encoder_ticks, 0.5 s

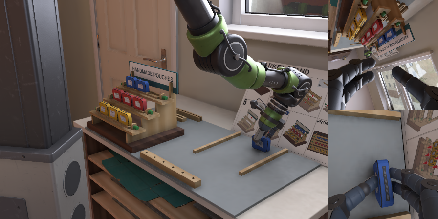R joints 41 28 46 18 -102 -17, 526 -480 908, 45 20 -87, 77 -58 26, 12, tips 0 -14 145, 12 15 146, -12 15 146. L joints 33 26 68 88 -81 150, 628 304 1174, 11 -92 -38, 91 -6 41, 25, tips 0 22 146, 12 -20 147, -12 -20 147. Torso joints 825. Base. Camera -649 -429 1419, 92 22 -33, 23 -97 -3
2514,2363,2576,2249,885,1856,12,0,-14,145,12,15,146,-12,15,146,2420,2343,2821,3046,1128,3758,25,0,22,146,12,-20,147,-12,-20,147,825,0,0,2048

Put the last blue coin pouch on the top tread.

2456,2228,2869,2299,803,1965,7,0,-11,144,12,13,145,-12,13,145,2420,2343,2821,3046,1128,3758,25,0,22,146,12,-20,147,-12,-20,147,825,0,0,2048
